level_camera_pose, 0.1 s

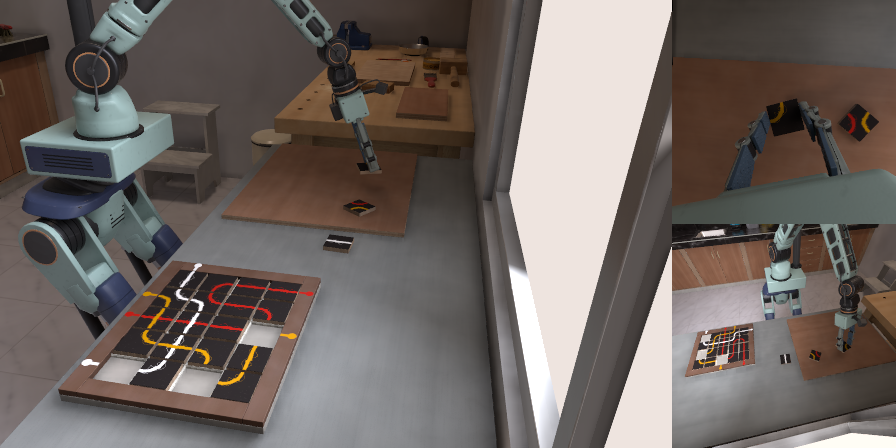R 93 485 1319, 34 94 5, 15 0 -99, 54. Base. Camera 573, 1 45 89, 100 -2 0
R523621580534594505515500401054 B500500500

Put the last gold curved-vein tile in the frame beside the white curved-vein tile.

R518621565533594505512500401047
